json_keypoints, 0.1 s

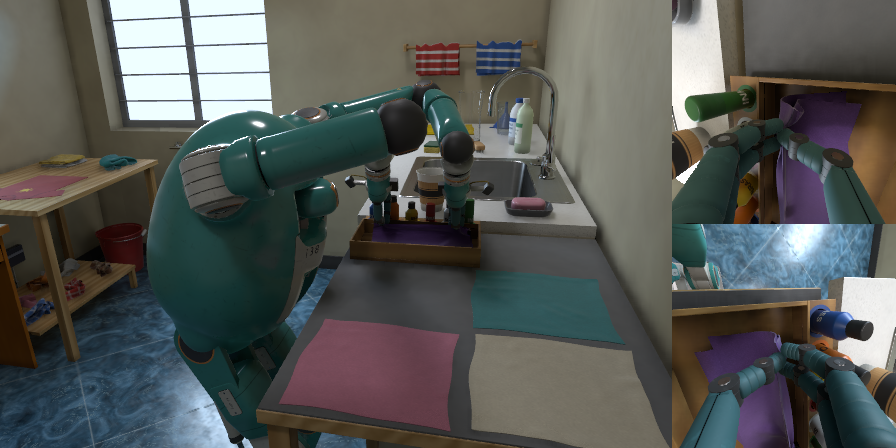R 236 240 65, -3 40 -91, -4 91 40, 0, tips 0 -7 144, 12 5 145, -12 0 146. L 420 252 59, -1 41 -91, 5 -91 -41, 0, tips 0 1 143, 12 -9 145, -12 -11 145. Base. Camera 516 -1000 524, -29 89 -35, 95 30 -4
{"right": {"points": [239.6, 191.2, 174.3, 236.0, 230.5, 60.5, 235.2, 248.7, 68.6], "thumb": [0.0, -6.6, 143.5], "index": [11.5, 4.5, 144.7], "middle": [-11.5, -0.1, 145.8]}, "left": {"points": [421.2, 202.4, 168.5, 420.8, 242.6, 55.0, 419.7, 260.8, 63.2], "thumb": [0.0, 1.3, 143.1], "index": [11.5, -8.6, 145.1], "middle": [-11.5, -10.5, 145.2]}, "base": [0.0, 0.0, 0.000]}

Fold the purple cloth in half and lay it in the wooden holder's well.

{"right": {"points": [239.7, 191.4, 194.8, 237.0, 223.5, 78.8, 236.1, 242.4, 85.8], "thumb": [0.0, 6.9, 136.1], "index": [11.5, -4.4, 140.4], "middle": [-11.5, -12.2, 139.3]}, "left": {"points": [422.2, 204.6, 185.0, 421.7, 237.8, 69.3, 420.7, 256.4, 76.4], "thumb": [0.0, -11.8, 135.8], "index": [11.5, 2.3, 140.6], "middle": [-11.5, 0.4, 140.6]}, "base": [0.0, 0.0, 0.001]}
